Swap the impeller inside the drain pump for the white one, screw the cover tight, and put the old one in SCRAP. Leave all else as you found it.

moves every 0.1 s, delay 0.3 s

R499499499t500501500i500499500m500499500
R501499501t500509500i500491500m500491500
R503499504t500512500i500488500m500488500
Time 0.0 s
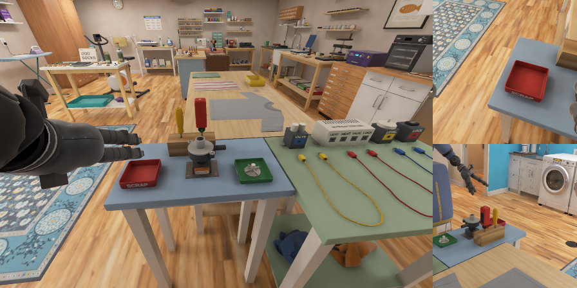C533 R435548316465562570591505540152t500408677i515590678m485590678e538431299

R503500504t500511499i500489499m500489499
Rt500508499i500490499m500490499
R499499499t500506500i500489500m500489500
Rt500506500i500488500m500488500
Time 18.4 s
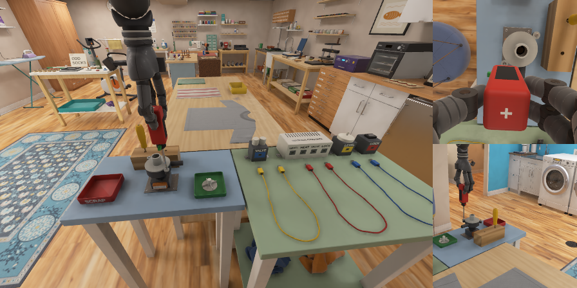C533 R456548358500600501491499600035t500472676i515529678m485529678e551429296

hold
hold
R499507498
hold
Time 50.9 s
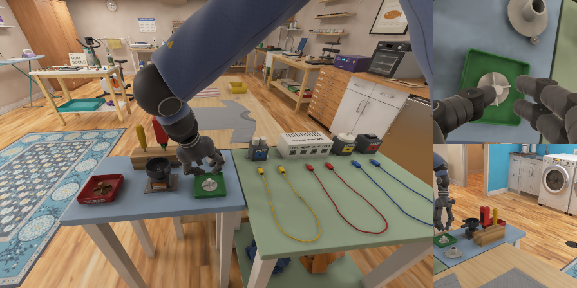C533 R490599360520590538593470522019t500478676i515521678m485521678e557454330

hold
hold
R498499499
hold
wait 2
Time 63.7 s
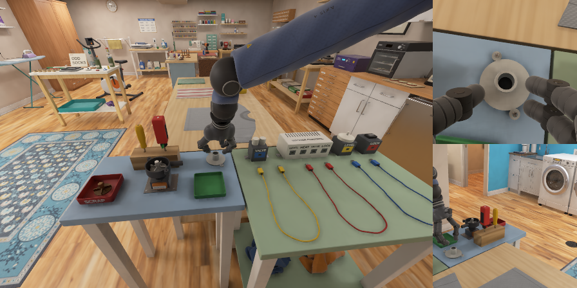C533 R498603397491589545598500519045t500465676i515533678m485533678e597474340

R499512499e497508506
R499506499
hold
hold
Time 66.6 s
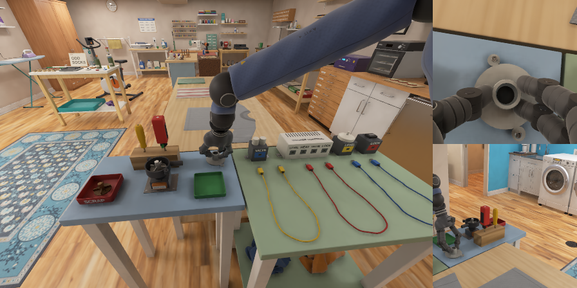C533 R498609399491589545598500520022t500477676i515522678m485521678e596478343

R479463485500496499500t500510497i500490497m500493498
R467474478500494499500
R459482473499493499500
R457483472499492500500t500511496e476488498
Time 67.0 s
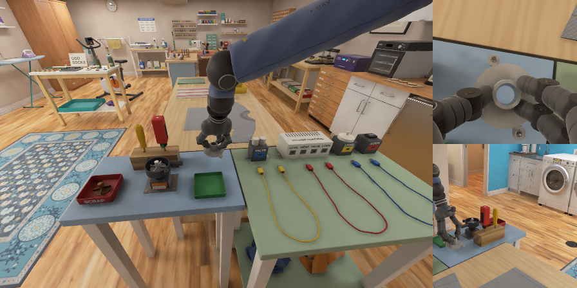C533 R493594396490589545597500523022t500477676i515522678m485521678e595469337

R459483472499492500500e477488496
R460483472499493500500e477490497
R459483472499493500500e476491497
R459483472499492500500e475490497
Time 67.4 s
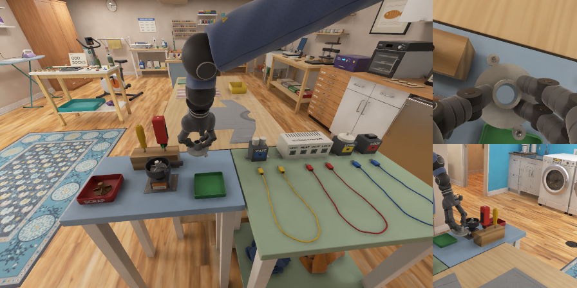C533 R476587385486589543594499534022t500477676i515522678m485521678e584463335

R459483472499492500500e476491496
R459483472500492500500e475491496
R464490475500493500500e477495498
R471499480499494500500e481500502
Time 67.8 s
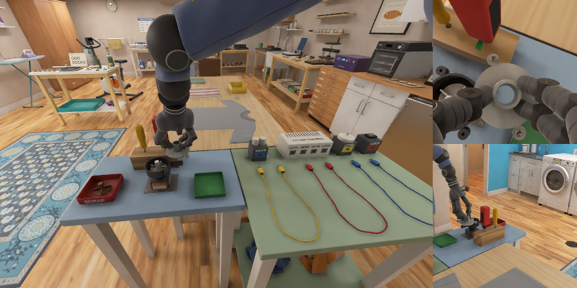C533 R458579373481590540590499544022t500477676i515522678m485521678e572457333

R482509488
R492514495500499501500
R498512498
hold
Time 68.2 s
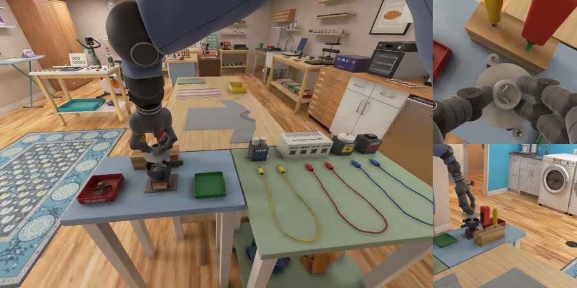C533 R447579365479590538586499551022t500477676i515522678m485521678e563456333

R500500498
hold
hold
R499502500500499499500
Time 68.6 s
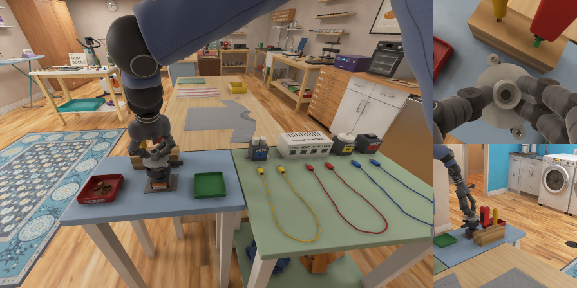C533 R446582364478590538586500551022t500477676i515522678m485521678e562457334

R499505500500498499500
R499507499
R500508498
R500508498
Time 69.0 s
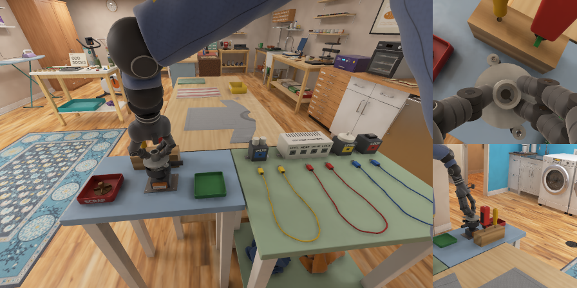C533 R446584365478590537585499552022t500477676i515522678m485521678e562458335

R499507499
R499505499
R499502499
hold
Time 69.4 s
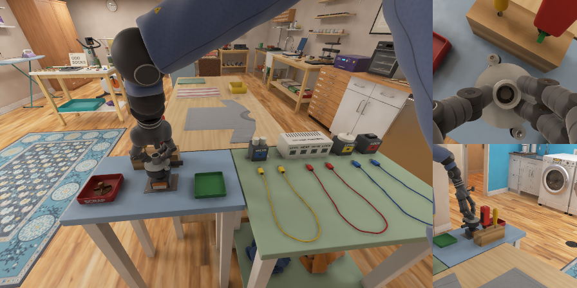C533 R446587364478590537585499553022t500477676i515522678m485521678e561460337

hold
hold
R499500499500502499500
R499500499499504499500
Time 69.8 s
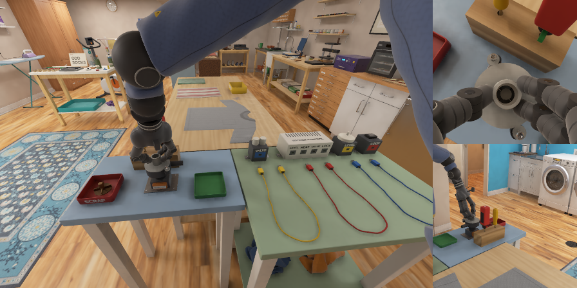C533 R446588364478590538585499553022t500477676i515522678m485521678e561460337

R498499499499505499500
R498499498500504499500
hold
R499499499500501500500
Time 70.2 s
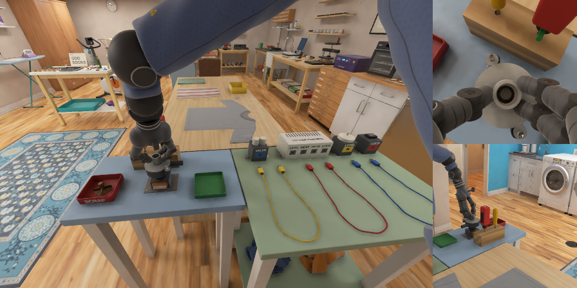C533 R446587365480590538587499548022t500477676i515522678m485521678e558460336

hold
hold
hold
Rt500505498i500494498m500496498
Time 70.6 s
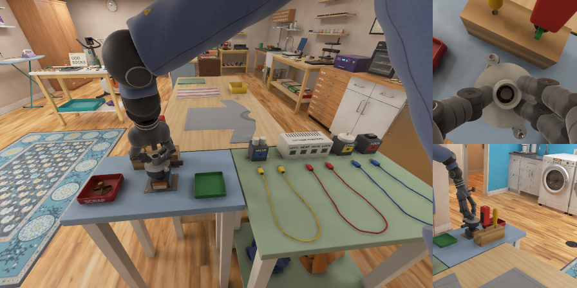C533 R446587364481591538588498547022t500477676i515522678m485521678e557459336

Rt500501500i500499500m500499500
Rt500499500i500501500m500501500
Rt500498500i500503500m500503500
R499499499t500497500i500504500m500504500
Rt500493500i500508500m500508500
Rt500486500i500514500m500515500
Ri500511500
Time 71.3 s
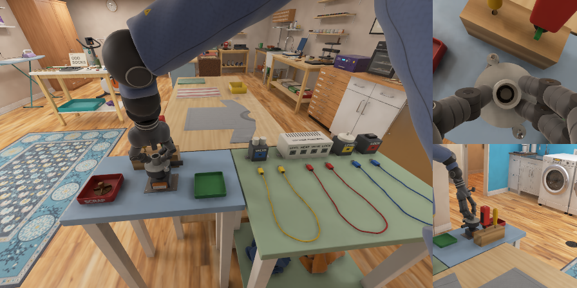C533 R446587364481591538588498547027t500474676i515525678m485524678e557459336

hold
hold
hold
hold
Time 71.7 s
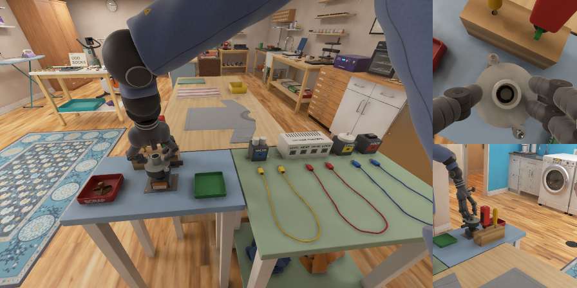C533 R446587364481591538588498547054t500461676i515538679m485538678e557459336

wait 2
R499484498t500494500i500506499m500506500e504492493
R499468499500499500500e511485486
R501458503500495500500i500505500
R504459509500491501500
R506468514501486501500
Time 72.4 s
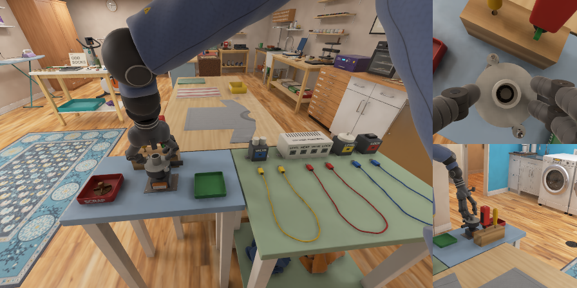C533 R446583364481591538588498547061t500458676i515541678m485541678e559456332

R507479516501483501500
R506483518500482501500
R506482518500482502500
R507483517501482502500e532509501
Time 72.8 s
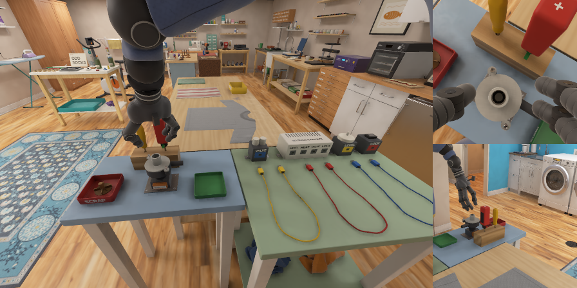C533 R448568369475590535580499560067t500455676i515544678m485544678e573455330

R508483517501482502500
R507482516500482501500
R506482517500482501500
R506483518501482502500
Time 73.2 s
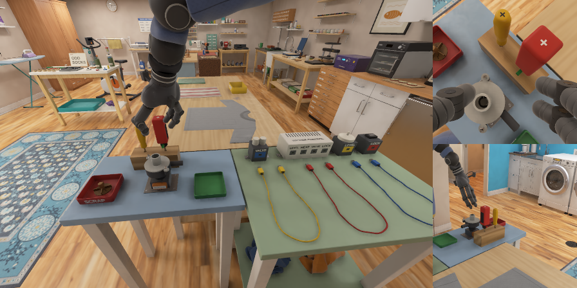C533 R451561376464589528560500580067t500455676i515544678m485544678e587458330

R507483518501482502500
R507483517500482501500
R506483517500482501500
R506483517500482502500
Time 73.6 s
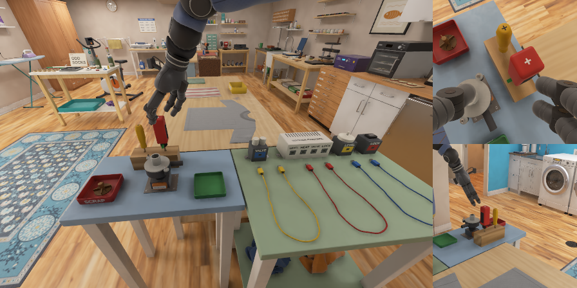C533 R454554384456588517537500593067t500455676i515544678m485544678e595462331

R507484518501482502500
R506489516501484501500e496499501
R504496514501485501500e488488493
R503506509500490500500e487487492
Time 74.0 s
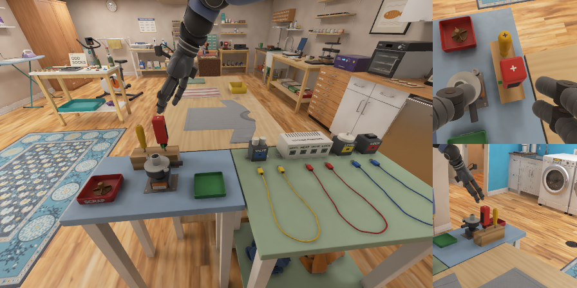C533 R458547392451587504510501599067t500455676i515544678m485544678e597464332

R502512504500495500500e492493497
R501509501e498499501
hold
hold
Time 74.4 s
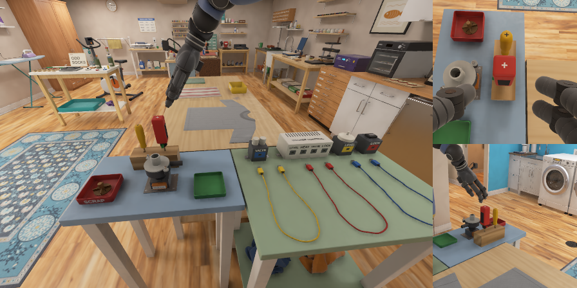C533 R459546397450587496492500600067t500455676i515544678m485544678e593459329

R498499498
hold
hold
hold
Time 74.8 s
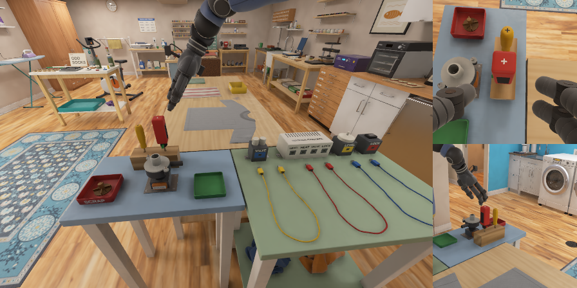C533 R460549397450587495490500600067t500455676i515544678m485544678e592459329

R498499498
hold
hold
R499499499
hold
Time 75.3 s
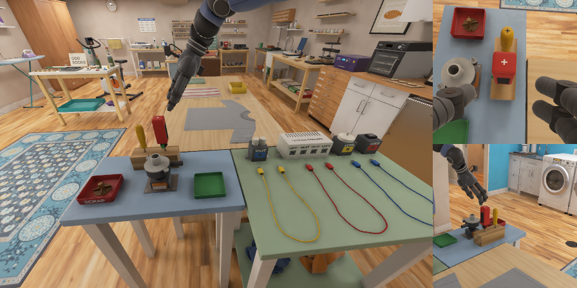C533 R459549397450587495491500600067t500455676i515544678m485544678e592459329

R498507498500500501500
R495521497500500503500
R493535497500500504500
R491544496500500505500
R489547495500500507500
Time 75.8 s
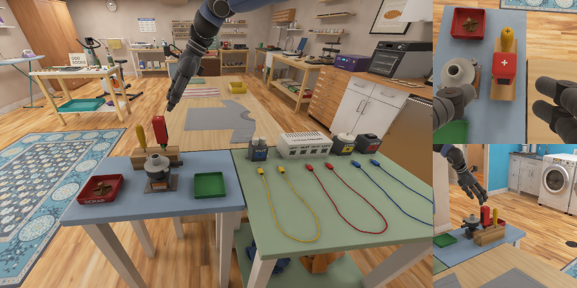C533 R459552397449586495490500600067t500455676i515544678m485544678e593462331

R487546495499500507500
R486541496499501508500e507534522
R484537496500501508500
R484534496500500508500e503530518
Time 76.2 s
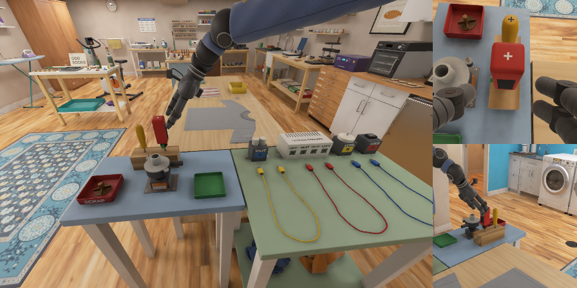C533 R455571396442582495490500600067t500455676i515544678m485544678e597475340

R484532496499500508500e499527517
R486525500500500507500e496521513
R491515506500500504500e495513509
R494507510500500502500e494507506
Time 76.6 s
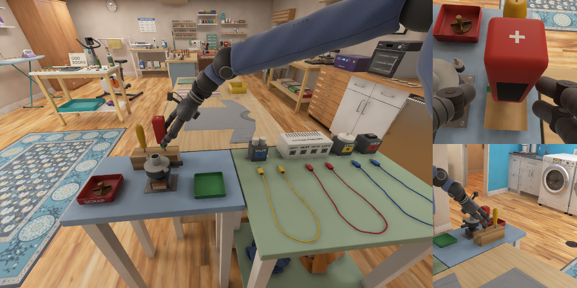C533 R448587394434575494491500600067t500455676i515544678m485544678e597486348

R497502512e492504505
R498499510e495503503
Re498502502
hold
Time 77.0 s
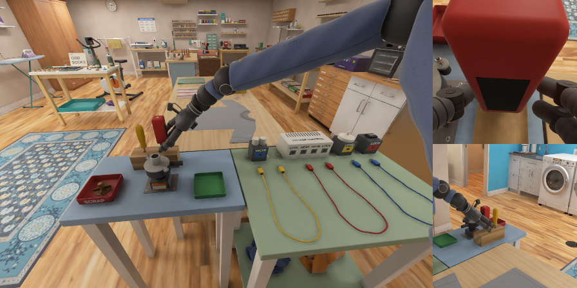C533 R445593397430571493491500600068t500454676i515544678m485544678e594488350

R499499499
hold
hold
hold
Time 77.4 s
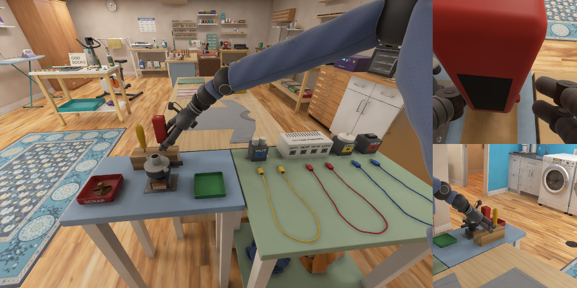C533 R444593400430571494491500600068t500454676i515544678m485544678e593488350

R500499500
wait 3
R500492492500500498500i500499500m500499500
R500485486500500495500t500504500i500496500m500497500
R498481487501500490500t500509499i500493499m500494499
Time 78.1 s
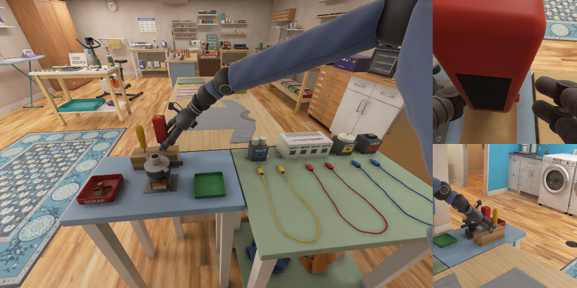C533 R445593400430571494491500600068t500453676i515544678m485544678e593489350

R496482493502500485500t500513498i500490498m500490499
R495482498502500482500t500501500i500499500m500499500
R496482499501500480500m500501501
R497482499502500480500m500503501
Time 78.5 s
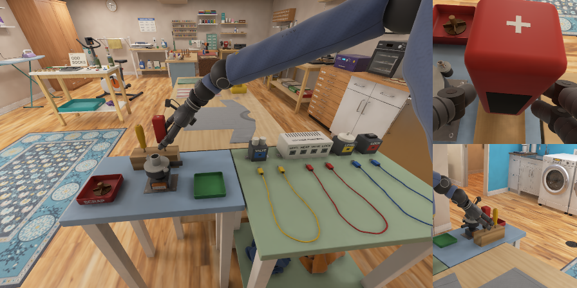C533 R445588396437578494491500600057t500460676i515539678m485540677e586477345

R496482498502500480500
R496482498502500480500
R496482499502500480500
R495483499502500481500
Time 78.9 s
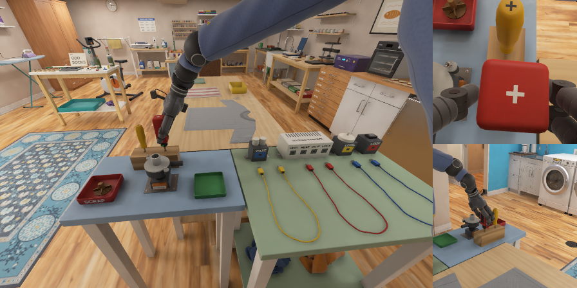C533 R445581396461592496491500600058t500459676i515539678m485540678e564460336

R496485499502500482500
R496488498502500485500
R497492498501500490500
R499495499501500494500
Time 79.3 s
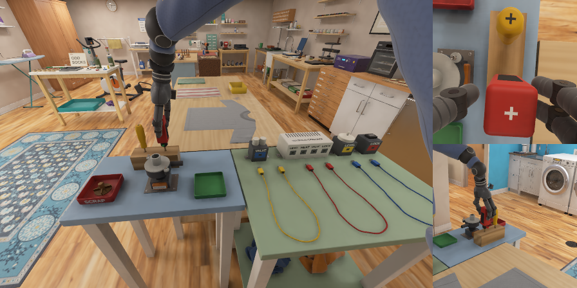C533 R444574396487599498491500600058t500459676i515540678m485540678e538450325

R500498500
hold
hold
R500500501499501500500t500503500i500496500m500496500
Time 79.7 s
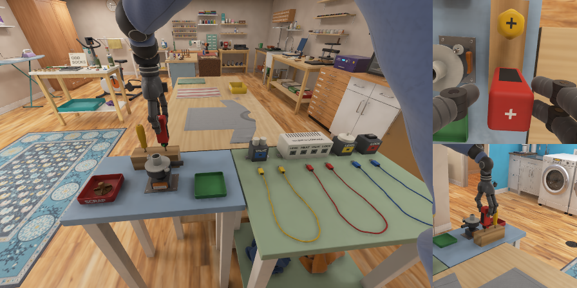C533 R444572396500600500491500600058t500459676i515540678m485540678e528448320

R500501502498502499500t500504500i500495500m500495500
Rt500504500i500495500m500495500
R499500500t500504500i500495500m500495500
R499498499500500500500t500504500i500495500m500495500
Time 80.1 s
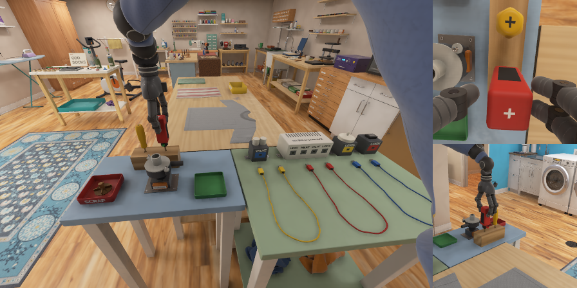C533 R444572396500600499492501600055t500460676i515538678m485538678e527449321

Rt500504500i500495500m500495500
Rt500504500i500495500m500495500
Rt500504500i500495500m500495500
Rt500501500i500495500m500495500
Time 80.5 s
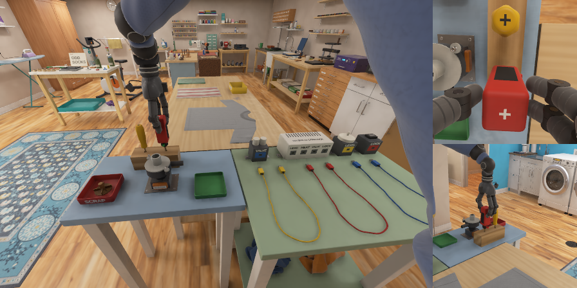C533 R444572397501600498493502600044t500465676i515532678m485532678e526450321

Rt500505499i500496499m500496499
Rt500519494i500487496m500487496
Rt500531488i500478492m500478492
Rt500533486i500476491m500476491
Rt500533486i500474490m500474490
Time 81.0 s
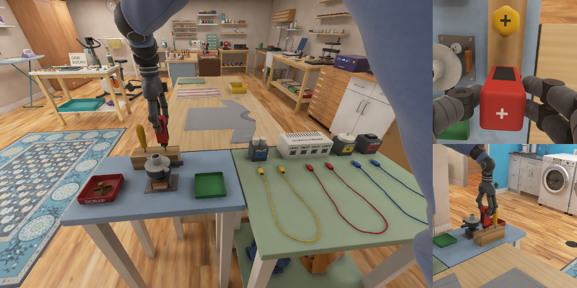C533 R444572397501600498493502600038t500467676i515528678m485528678e526450321

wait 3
R500498498
hold
hold
R499498499
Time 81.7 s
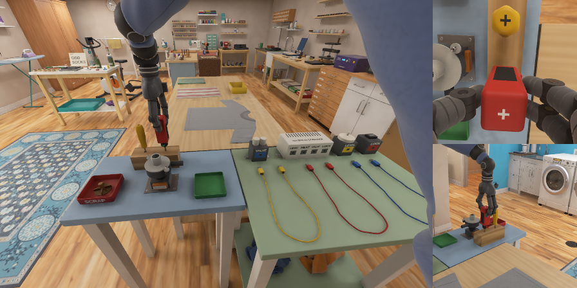C533 R444573396501600498493502600035t500470676i515527678m485527678e527449321

hold
R499489499
R499474499
R500459498e495487482
R500448497e492484476
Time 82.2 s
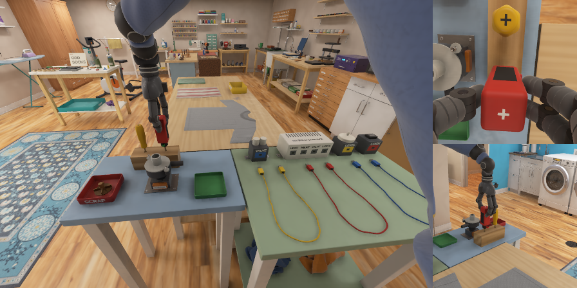C533 R444571396501600498493502600035t500470676i515527678m485527678e527449320

R501446492e495482474
R504452482e503481474
R509463469
R513474457500499500500
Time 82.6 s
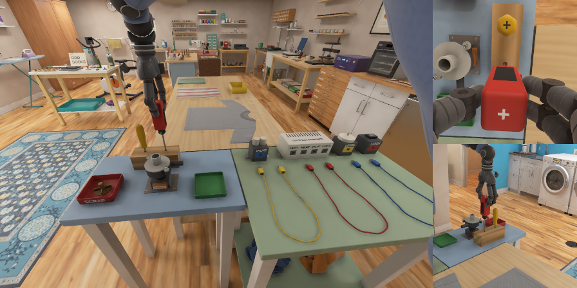C533 R445552395500600498493502600035t500470676i515527678m485527678e526441310

R514481451
R514482448500499500500
R514483449
R513485452
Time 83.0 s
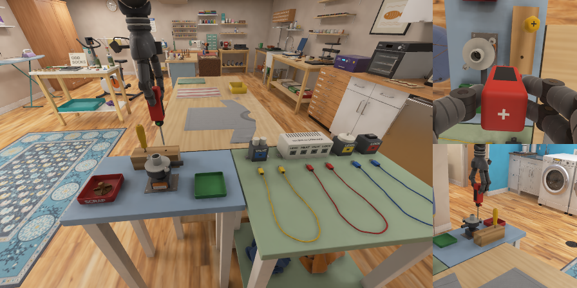C533 R450540379500600499492501600035t500470676i515527678m485527678e536431297

R510493462
R505508478499499500500
R501518491
R499520497
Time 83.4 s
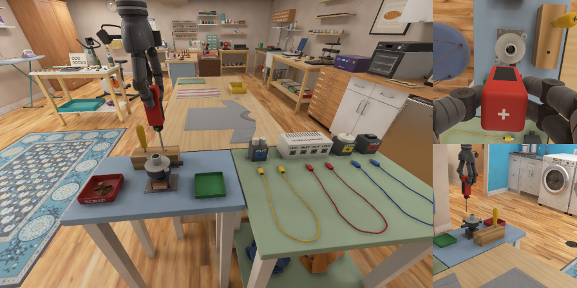C533 R455535360500600500491500600035t500470676i515527678m485527678e548425287

R499514498
hold
hold
R499498498
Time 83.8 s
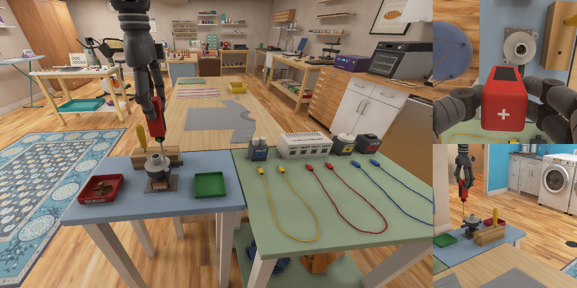C533 R456543357500600499490501600035t500470676i515527678m485527678e550426290

hold
hold
hold
R498498499
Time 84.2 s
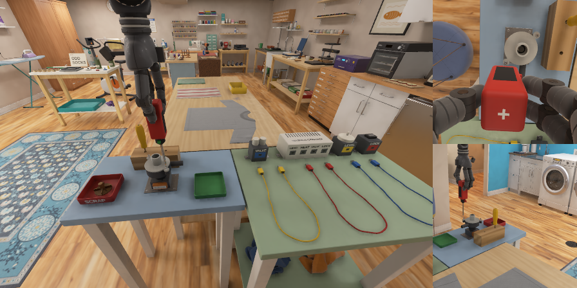C533 R456543357500600499490501600035t500470676i515527678m485527678e550426290

hold
hold
R499499499
hold
hold
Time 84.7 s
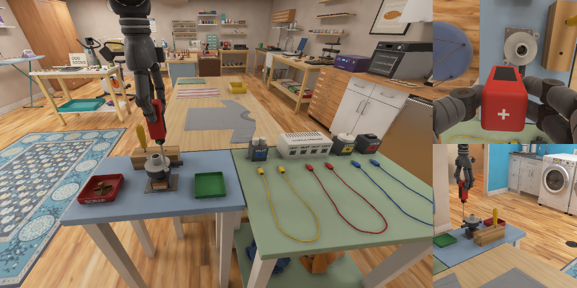C533 R456543357500600499490501600035t500470676i515527678m485527678e549426290

R499500500
R498503501
R498505501
R499506500
